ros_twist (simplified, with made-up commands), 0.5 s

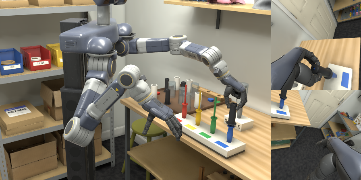R 363 -436 216, 0 0 -100, 100 0 0, 96, tips 15 -12 123, 21 106 124, 4 106 125, -13 107 122, -28 104 102. L 640 -126 215, -1 0 -100, -100 4 1, 20, tips 14 -29 124, 24 -62 125, 6 -65 125, -10 -43 56, -22 -42 51. Base. Camera 454 -1413 731, -18 92 -34, 98 19 1

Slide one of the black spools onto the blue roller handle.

right_twist: {linear: {x: 0.000, y: 0.000, z: 0.000}, angular: {x: 0.00, y: 0.00, z: 0.00}}
right_gripper: {position: 0.096}
right_thumb: {thumb_x: 0.000, thumb_y: 0.000, thumb_z: 0.000}
right_index: {index_x: 0.000, index_y: 0.000, index_z: 0.000}
right_middle: {middle_x: 0.000, middle_y: 0.000, middle_z: 0.000}
right_ring: {ring_x: 0.000, ring_y: 0.000, ring_z: 0.000}
right_little: {little_x: 0.000, little_y: 0.000, little_z: 0.000}
left_twist: {linear: {x: 0.000, y: 0.000, z: -0.022}, angular: {x: 0.00, y: 0.00, z: 0.00}}
left_gripper: {position: 0.023}
left_thumb: {thumb_x: -0.003, thumb_y: 0.043, thumb_z: 0.012}
left_index: {index_x: 0.004, index_y: -0.024, index_z: 0.006}
left_middle: {middle_x: 0.000, middle_y: -0.023, middle_z: 0.007}
left_ring: {ring_x: 0.000, ring_y: 0.000, ring_z: 0.000}
left_little: {little_x: 0.000, little_y: 0.000, little_z: 0.000}
cmd_vel: {linear: {x: 0.000, y: 0.000}, angular: {z: 0.000}}
